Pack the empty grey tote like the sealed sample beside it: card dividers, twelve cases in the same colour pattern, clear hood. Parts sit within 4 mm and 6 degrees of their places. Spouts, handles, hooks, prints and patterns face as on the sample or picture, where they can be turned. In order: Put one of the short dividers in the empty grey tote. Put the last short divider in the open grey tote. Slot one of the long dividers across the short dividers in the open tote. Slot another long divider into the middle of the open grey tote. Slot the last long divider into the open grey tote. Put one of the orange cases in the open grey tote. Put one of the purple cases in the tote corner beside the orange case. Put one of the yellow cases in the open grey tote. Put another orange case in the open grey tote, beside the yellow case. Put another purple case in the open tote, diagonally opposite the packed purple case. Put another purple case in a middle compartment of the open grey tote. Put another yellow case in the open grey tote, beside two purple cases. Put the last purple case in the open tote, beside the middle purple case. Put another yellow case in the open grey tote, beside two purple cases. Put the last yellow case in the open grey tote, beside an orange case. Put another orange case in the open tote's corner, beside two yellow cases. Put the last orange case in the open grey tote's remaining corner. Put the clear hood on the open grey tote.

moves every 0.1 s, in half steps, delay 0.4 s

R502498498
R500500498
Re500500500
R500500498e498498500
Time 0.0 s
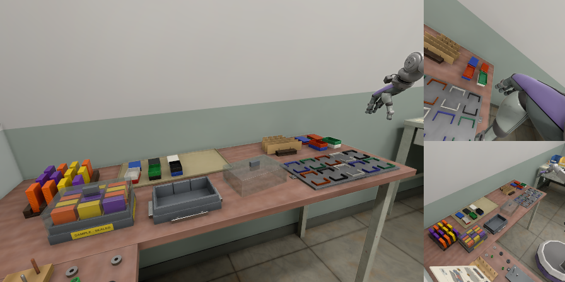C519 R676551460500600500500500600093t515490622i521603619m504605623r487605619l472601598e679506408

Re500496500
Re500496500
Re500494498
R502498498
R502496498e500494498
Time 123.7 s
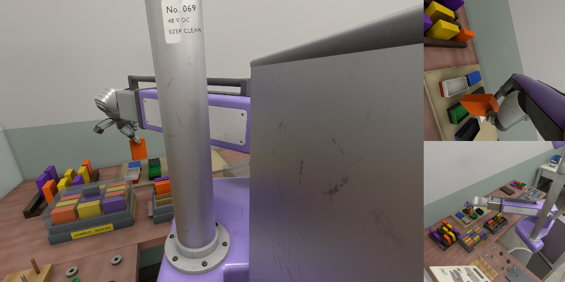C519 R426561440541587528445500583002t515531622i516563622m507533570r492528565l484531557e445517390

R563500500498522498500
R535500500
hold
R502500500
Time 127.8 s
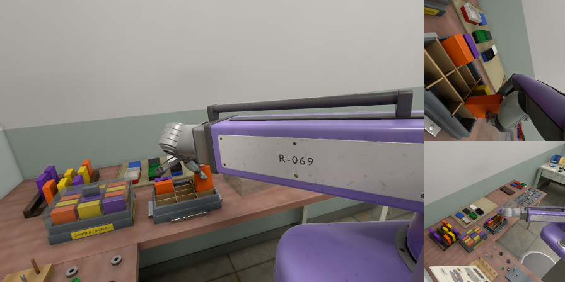C519 R488581401546586520469495595004t513529622i516562622m507533571r492529565l483531557e496534350

Rm500501500
Rm501500500r500500499
hold
hold
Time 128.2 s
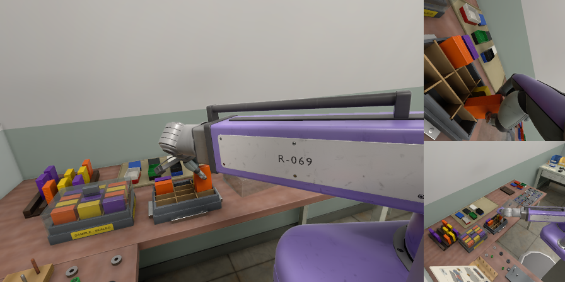C519 R487582401546587519469495595005t513528623i516563622m507533571r492529566l483531558e496534350

Ri500498500
Rm499500499
Rt502503499
hold
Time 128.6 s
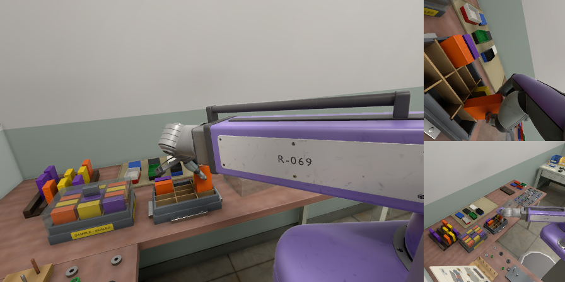C519 R487582401546586520469495595005t513528622i516563622m508533571r492529566l483531558e496534350

hold
Rm500500499
Rt503504499m500501508r499501507l500500506
Rt502507498i500494499m500503515r499502511l500501512
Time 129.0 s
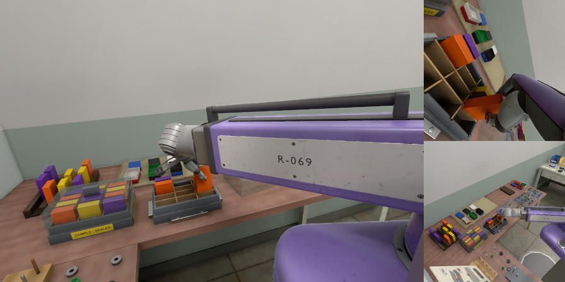C519 R487581401546586520469495595005t513528622i516563622m507533571r492529565l483531558e496534350

Rt502511497i501490498m500501509r499501505l501501507
Rm500499500r500500496l501501499
Rt500510497i501493498m500499496r500499496l502500496
Rt500508498i500495499m500499496r500499496l501500496
Rt501506498i501497499m500500499r500499496
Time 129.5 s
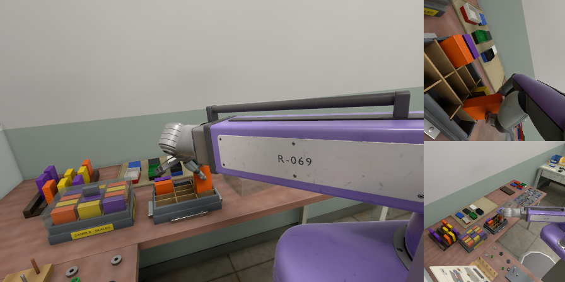C519 R487581401546586520469495595005t515528622i516562622m507534579r492531575l482531566e496534350

Rt501505499i500497500m500500502r500500497l500500501
Rt502505499m500500504r500500499
Rt502507499i501495499r500500501l500500503
Ri501495499m500500502r499500500l501500502
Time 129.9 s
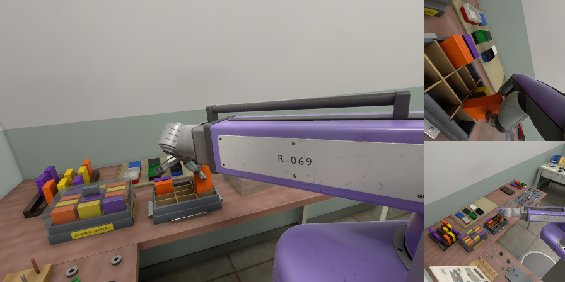C519 R487581401546586520469495595004t513528622i516562622m507533574r492530570l483531561e496534350

Rm500500501r500500499l501500501
Rt502509498i501493499r500500497l501500500
Rt502511497i501490498m500500498r500500496l501500498
Rt502512496i501488497m500499497r500499496l501500497
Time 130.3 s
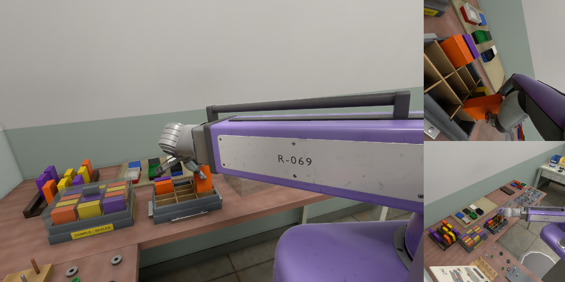C519 R487581401546586520469495595004t513528622i516562622m507533576r492530570l483531563e496534350

Rt502509497i501492498m500499496r500499496l501500497
Rt502507498i501494499r500500496
Rm500500501r500501498l501501501
Rt502510497i501490498
Rm500500501r499500498l501500500
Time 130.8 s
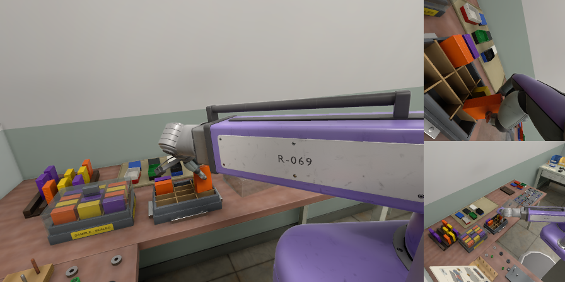C519 R487581401546586520469495595003t513529622i516562622m507533573r492529567l483530559e496534350

Rt502509498i501492499m500500499
Rt502507498i500495499r499500498l501500500
Rt502506499i500497500m500500502r500500501l501500503
Rt502505499i500498500m500501504r500501503l501500504
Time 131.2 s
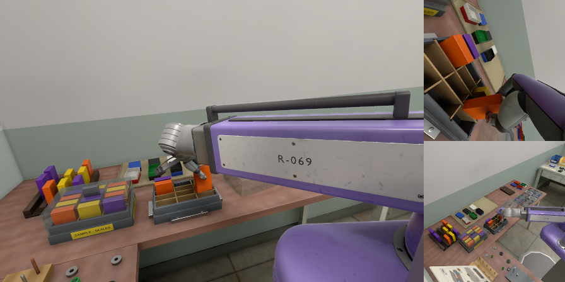C519 R487581401546586520469495595004t513529622i516562622m507533573r492529566l483531559e496534350

Rt502504499m500501506r500501504l500501505
Rt502505499m499501506r499501503l500501505
Rt502506499i500495499
Rt502507498i501494499m500500503l501500501
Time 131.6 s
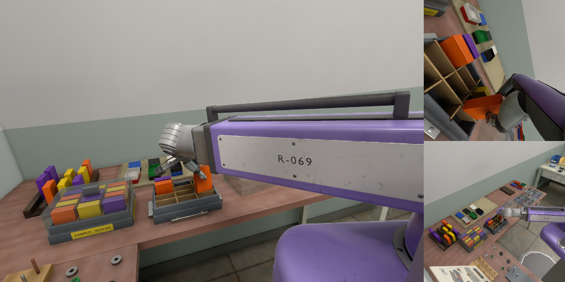C519 R487581401546586520469495595005t513528622i516563622m507533575r492530568l483531561e496534350

Rm500500501r500499498
Ri501495499
R502494498t501512497i501490498m500500499r500499497l501500499
R502482498t502514496i502488497m500499497r500499496l501500497
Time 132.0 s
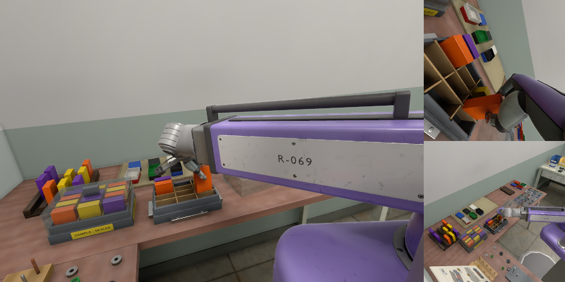C519 R487581401546586520469495595005t514528622i516562622m506534577r492530571l482531564e496534350

R491472496504504501500m500499496r500499496l501500497
R477468492510510502500t501511497i501492498m500499496r500499496l501500497
R460476486514514503500t500507498i500496499r500500497
R450486483516518503500m500500501r500501498l501500501
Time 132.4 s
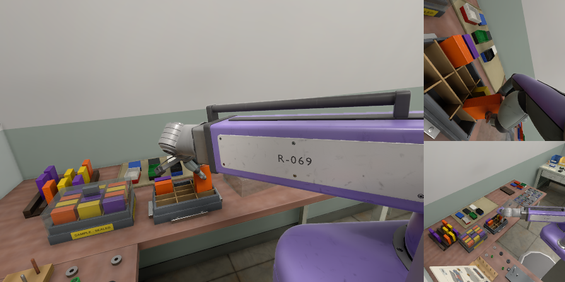C519 R487580401546586520469495595004t514529622i516561622m507533575r492529569l483531561e496533350

R444496481516518503500m500501503r500501500l501500502
R444502483514516503500t501508498i501493499l501500503
R458510486510512502500i501492498m500500501l501500502
R475518491t501510497i501490498m500500499r499500498l501500500
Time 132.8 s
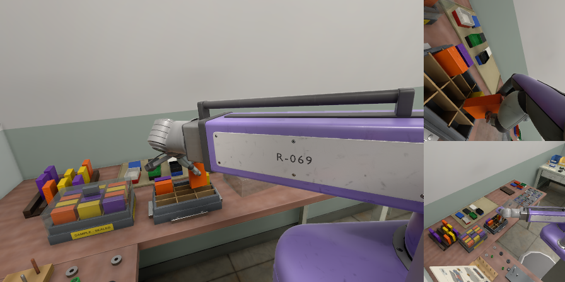C519 R481576399547586522476488596004t514529622i516562622m507532572r492529566l483531559e488532347

R491516496502502500500t501511497i501489498m500499497r499500496l501500499
R500508500t501510497i501492498l500500498
R502502500t501509498i501493499
Rt501507498i501496499m500500501r500500499l501501501
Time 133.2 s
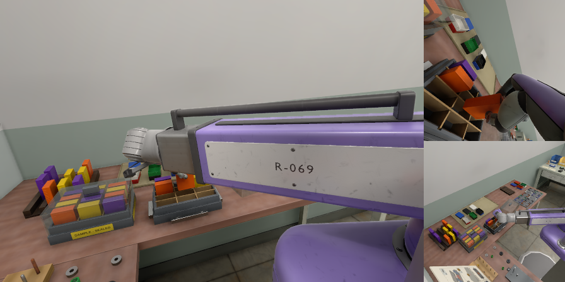C519 R472578396548584525485480597004t514529622i516562622m507533574r492529567l483530560e478536345

Rm500501503r500500501l501501503
Rr500500502
Rm500501503l501500503
R502498500
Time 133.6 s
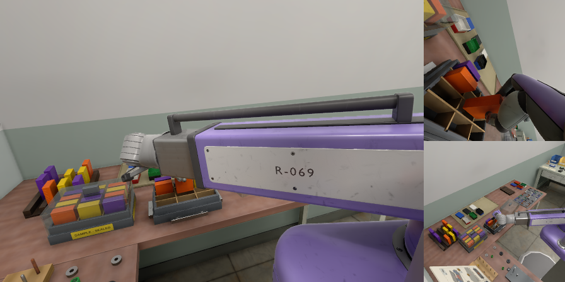C519 R472579396548584525485480597004t514528622i516561622m507532572r492529565l482531558e477537345

hold
hold
R504500503496502499500
R504502503492502500500
R502506502
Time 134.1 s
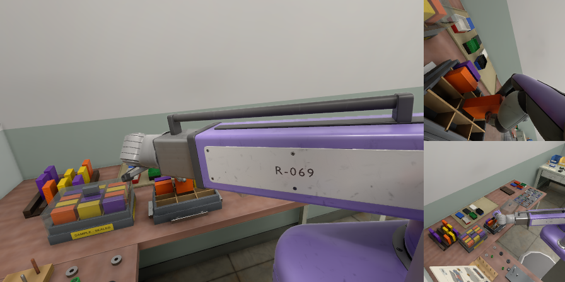C519 R472579397548584525485480597004t514528622i516562622m507533576r492529568l483531561e477537345

R502508500
R502512500
R502514500
hold
hold
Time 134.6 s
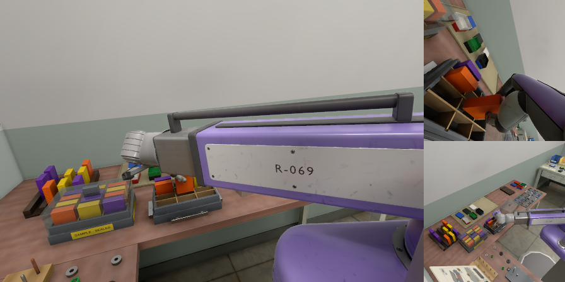C519 R472580397548585521486484598004t514528622i516562622m507533576r492529568l483531561e477537346

hold
R502510498t500507498i500496499m500500501r499500500l501500502
R503522496498498502500t500506498i500497499r500500501
R502532498m500500502l501500503
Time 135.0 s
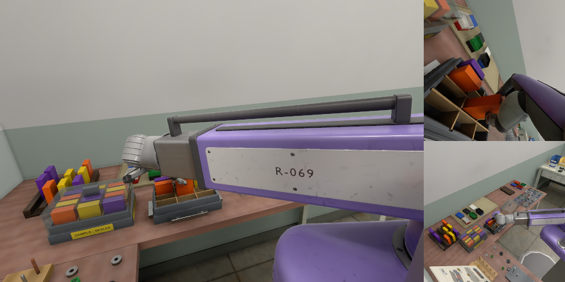C519 R472582397548585521486484598004t514528622i516562622m507533576r492529568l483531561e477538347

R502534498
R502532500t501507498i501496499
R502526498t501506499l500501501
R502518500t500502500i500498500m500500499l500501500
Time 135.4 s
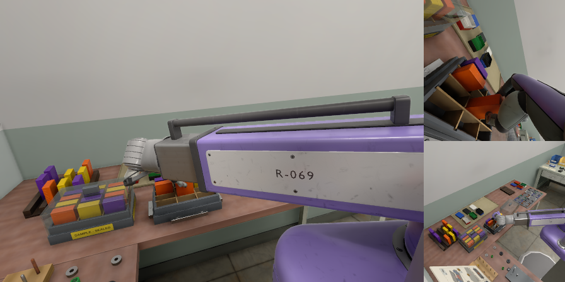C519 R472586397547586521485485598005t513528622i516562622m507533576r492529569l483530562e478541346

R502512498t500499500i499500500m500500499r500500499l500500499
Rt500499500
Rt500499500i500501500l500499500
Rt500499500
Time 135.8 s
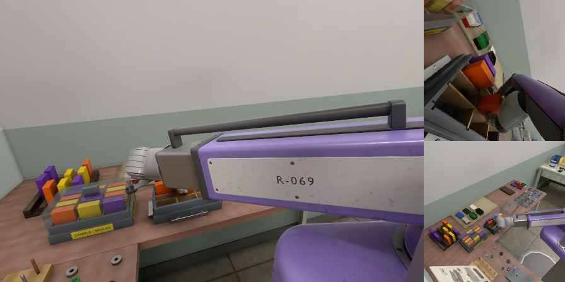C519 R472591397547586521485485598005t513528622i516563622m507533577r492529570l482531563e477546346

R502496500t500497500i500503501
R502490500492492499500t500494500i499508501m500501503r500500503l500501502
R502486500485484495500t501495500m500502507l500502504
R502482498479480494500t501498500m500502507r499501503l500502505
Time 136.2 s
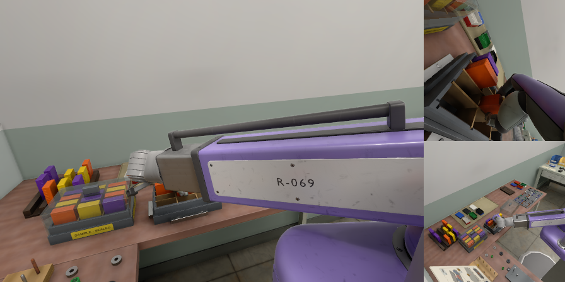C519 R472592396547586521485485598007t513527622i516564622m507533577r492529569l482530562e477546346

R502482498478480496500t501501500i500502500m500501505r499502505l500501506
R502486498484486497500m499501504r499501503
Rt501501500r500501503l500501504
Rm500501502r500500502
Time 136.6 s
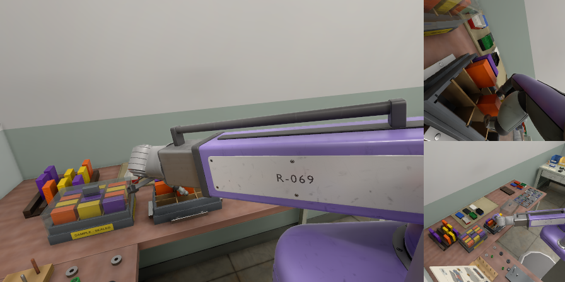C519 R472590396548586517475495597017t514522622i515571623m507535583r492530573l482532566e479542348

hold
R502498500
Rt500504500i500492499
R502498502500502500500t500506500i500491499
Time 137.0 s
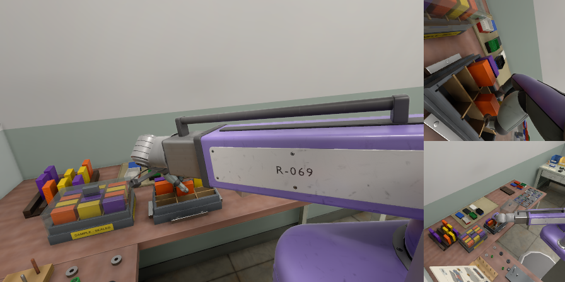C519 R472589396548586515471500596016t515523622i515572623m506536587r491531578l481532570e481539349

Ri501493499
Rt500505500i500498500
Rt500505500
Rt500503499i500501500l501500500
Rt501505498i501495499m500499498r500500497l501499498
Rt501509497i502489498m500498496r500499496l502499496
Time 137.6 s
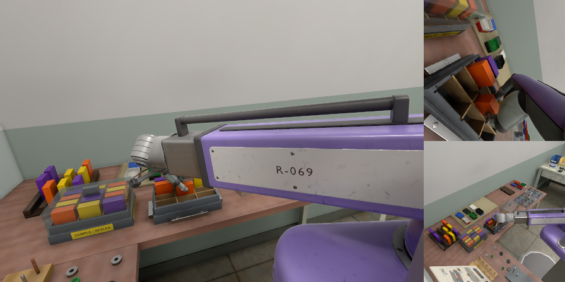C519 R472589396548586514472500596007t515528622i516564622m507536587r491531578l481533570e480539350

Rt501509497m500498496r500499496
Rt501510497i501489498m500498496r500499496l502500496
Rt501513496i501488497m500498496r500499496l502499496
Rm500499496r500499496l501499496
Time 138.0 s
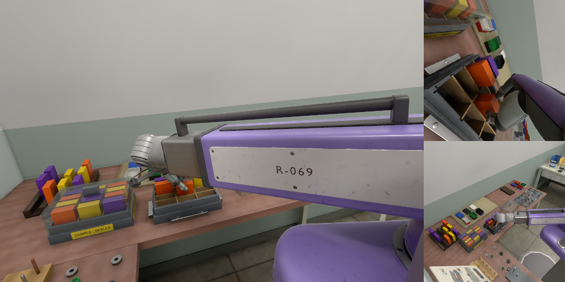C519 R472589396548586514472500596004t515531622i516564622m507536585r492531576l482532568e480539350

R502486498m500499496r500499496l501499496
R502472498m500499496r500499496l501499496
R502454500m500499496r500499496
R502440500m500499496r500499496l500500498
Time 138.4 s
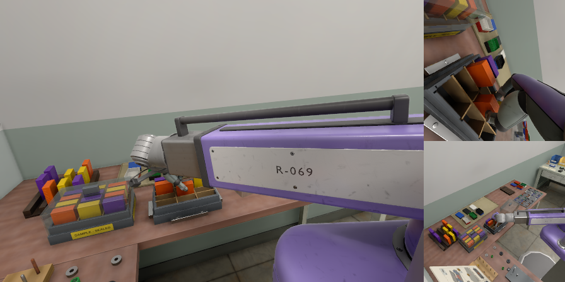C519 R472589396548586514472500596003t515530622i516563622m507533580r492530572l484531563e480539350

R506428501502500500500m500499496r500500496
R514426501
R537442507504500503500m500500497r500500497l500501499
R559464511506500503500
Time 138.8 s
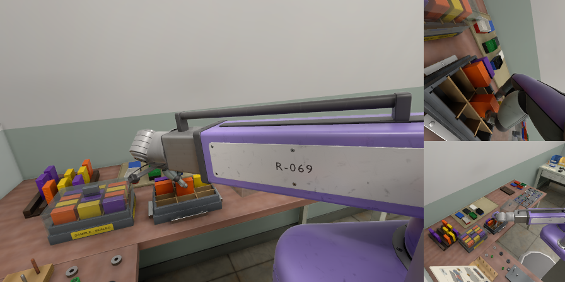C519 R472583396548586514472500596002t515530622i516563622m507532576r492528569l484530559e480533350

R575488514508500501500
R569502513508500501500m500501498r500501498
R551516510506500501500
R529522506
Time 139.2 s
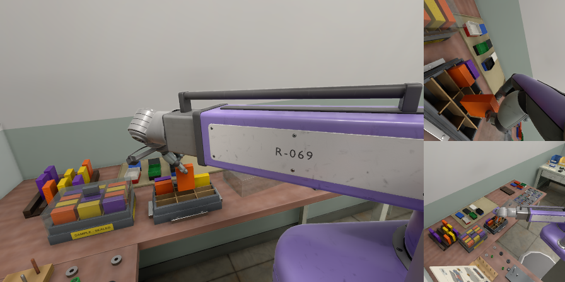C519 R476571397547587515471498596002t515530622i516563622m507532572r492528566l483530557e487525349

R512518502
hold
hold
hold
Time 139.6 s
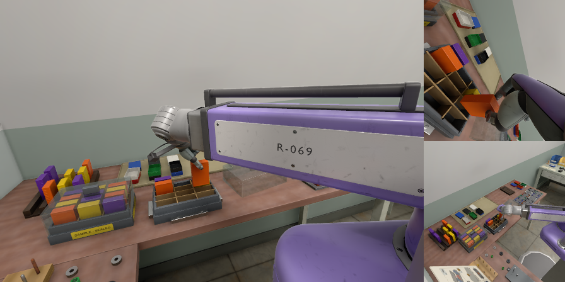C519 R487572400546587519471494596002t515530622i516563622m507533570r492529564l483531556e496528349

R502506498502500498500
R500512498504498499500
R500520498504498499500
R502524498
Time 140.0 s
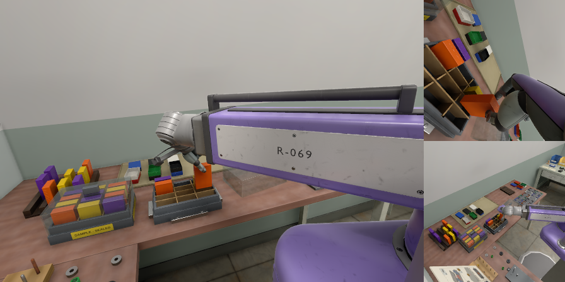C519 R488574400546587519471494596002t515530622i516563622m507533570r492529564l483531556e496528349

R504532501
R502538500
R502540500
R502538500
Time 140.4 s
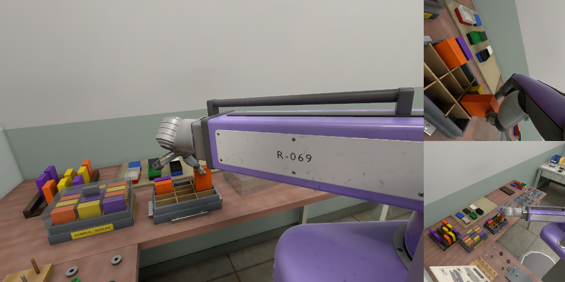C519 R488577400547586522471492595002t515530622i516563622m507533570r492529564l483531556e496532348

R502530500
R500524502498500500500t501510497i501491498
R500514502t500503499i500497499
R502508500t500499500i500501500r500500501
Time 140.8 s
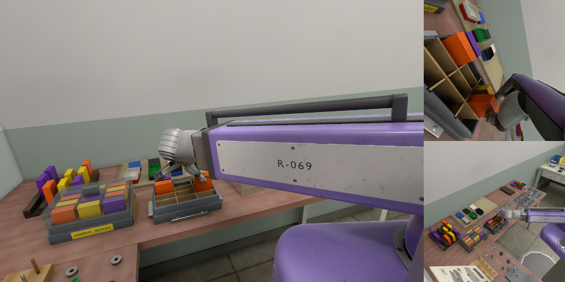C519 R488585400547586522471492595002t515530622i516563622m507533570r492529564l483531556e496538348

R503502496r500499500
R503500493t500499500i500501500r500500499
R504500491t500499500i500501500r500500499
R506500489t500497500i500503500
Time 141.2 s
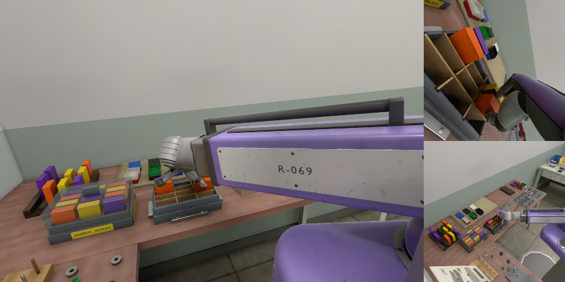C519 R488589400547586521471493595004t515529622i516564622m507533570r492529565l483531557e495541349

Ri500504500
hold
R502498498
Ri500499500
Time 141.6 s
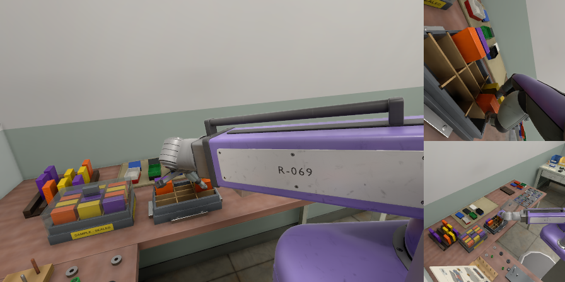C519 R488589399547586521471493595007t514528622i516566622m507533570r492529565l483531557e496541348

hold
hold
hold
hold
hold
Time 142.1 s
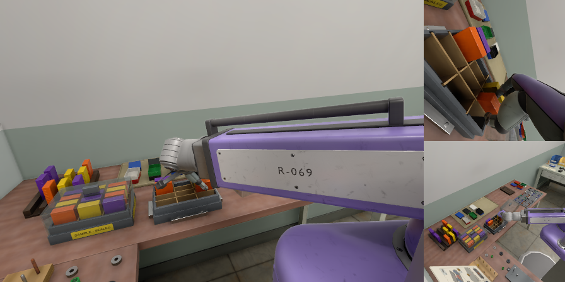C519 R489589398547586521471493595010t514526622i516569622m507533570r492529565l483531557e496541347

hold
hold
hold
hold
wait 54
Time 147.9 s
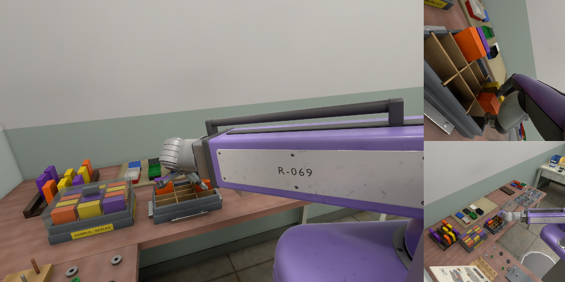C519 R489589398547586521471493595010t514526622i516569622m507533570r492529565l483531557e496541347

R502476500
R498452500500496500500i500499500
R480436496498488500500
R454438494498478500500t501499500m500500503r500500503l500500502
R422452492498468500500i500501500m500501508l500500506
R399470487500462500500m500502512r499502509l499501509
R388482487500460500500i499502500m500502507l500500506
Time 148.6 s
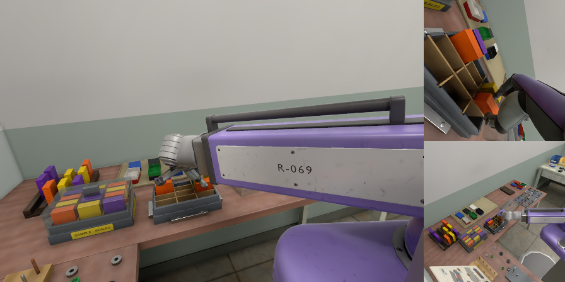C519 R488583398547586522469493595010t514526622i516568622m507533570r492529565l483531557e496535347

R388488487498458502500r499501505
R394488488498458502500m500501503r500501503l500501502
R397490487498458502500r500501503l500501502
R398488489500458500500m499501503r500501503l500501505
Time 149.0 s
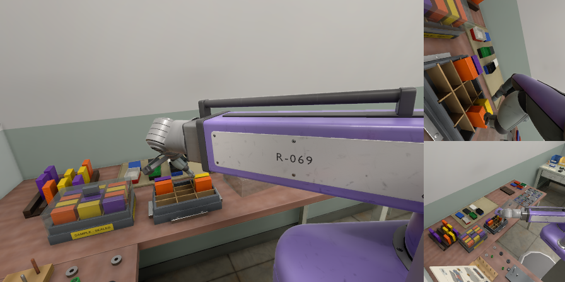C519 R472575397542585530450494586011t515525622i516569623m507534579r492530572l482531563e488530345

R398488489498458500500m499501503l500501505
R400490489498458502500m500501503
R404490490498458502500
R404492490500458502500m500501502
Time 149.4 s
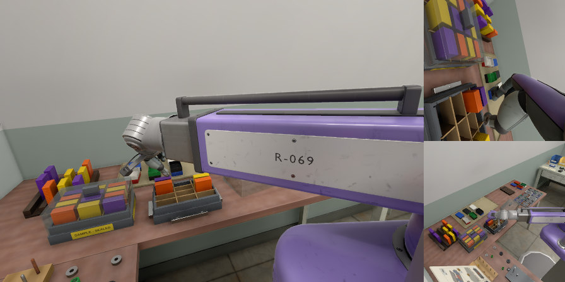C519 R451573395533586539429496570013t515525622i515570623m507535583r492531576l482532566e478528345

R402492490500458500500
R402494490498458500500
R402494490498458500500
R402496490498458500500
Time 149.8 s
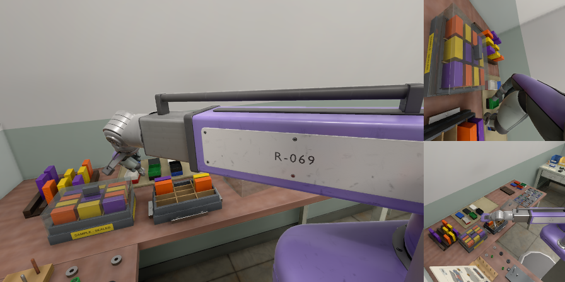C519 R432571393522586546412497548013t515525622i515570623m507536586r492532578l482532570e468526347

R400498489500458500500
R398500491498458500500
R396504493498458502500
R392508492498458502500
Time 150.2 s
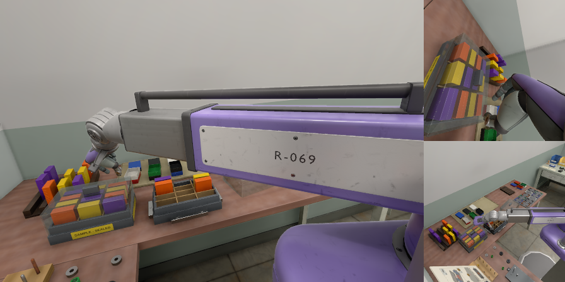C519 R412570391510586550403498523013t515525622i515570623m506537587r492532578l482532570e456525351

R390514492500458500500
R394516490500460500500
R400518491500464500500
R414518492498470500500
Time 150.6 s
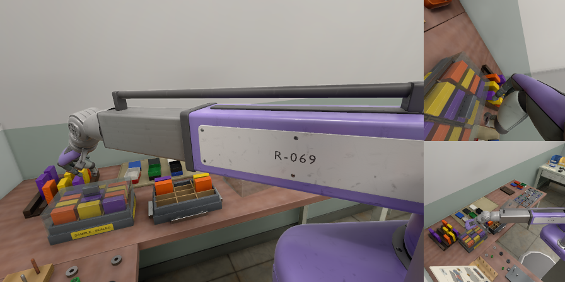C519 R392571389497586550400499496013t515525622i515570623m506537587r492532578l482532570e442525358

R432518493498478500500
R460512497
R486504499500494502500
hold
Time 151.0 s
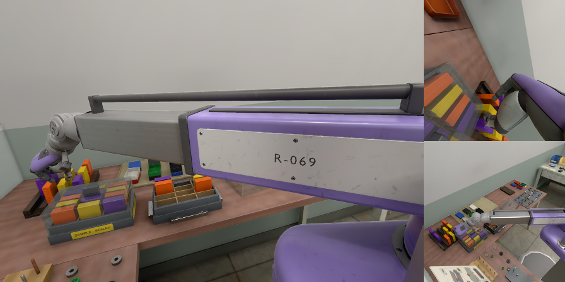C519 R371574387486586548404500471013t515525622i515570623m506537587r492532578l482532570e426528363

hold
hold
B503503500
B510510500
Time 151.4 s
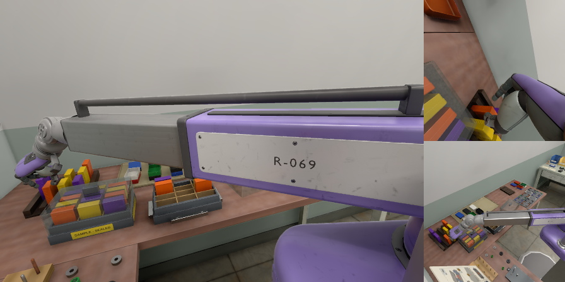C519 R364576387482587547407500464013t515525622i515570623m506537587r492532578l482532570e421529365

R500500500 B521520500
B531530500
B538538500
B542542500
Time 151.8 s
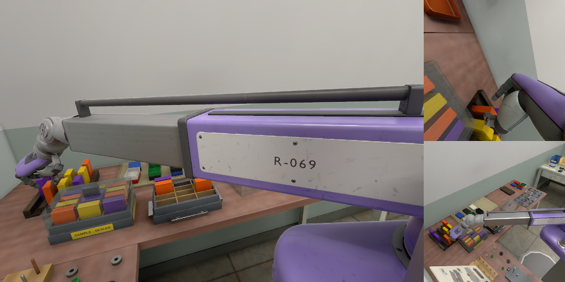C519 R364576387482587547407500464013t515525622i515570623m506537587r492532578l482532570e419529367

B542542500
R504496501 B539538500
B533533500
B525524501
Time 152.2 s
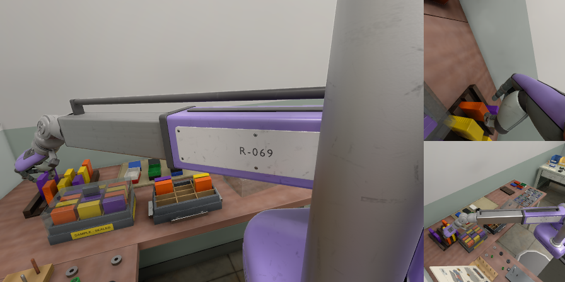C519 R350576401482587547407500464013t515525622i515570623m506537587r492532578l482532570e404529382

B514514500
hold
hold
hold
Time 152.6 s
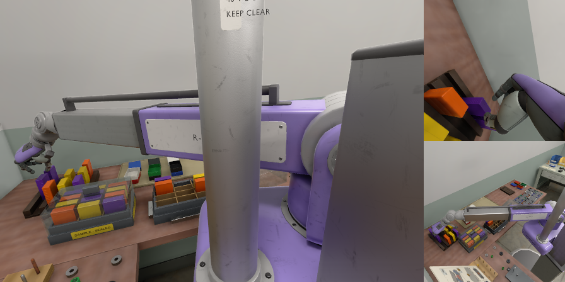C519 R335576417482587546407500464013t515525622i515570623m506537587r492532578l482532570e391529396

hold
hold
hold
hold
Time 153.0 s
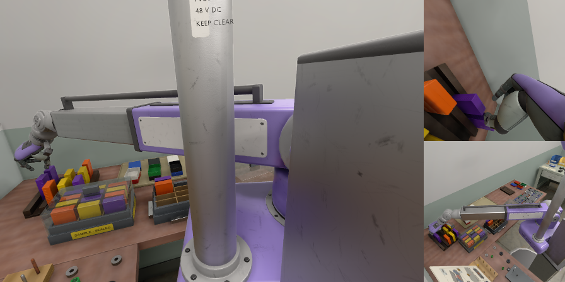C519 R333576418482587546407500464013t515525622i515570623m506537587r492532578l482532570e390529397

R500514498
R500532498
R500548498
R500550498t500502500i500502500
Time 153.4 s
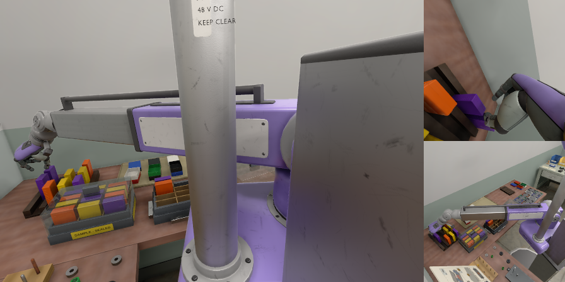C519 R333576418482587546407500464013t515525622i515570623m506537587r492532578l482532570e390529397

R500542498t500505500i500499500
R500528500
R502512500t500505500i500499500
Rt500504500i500499500
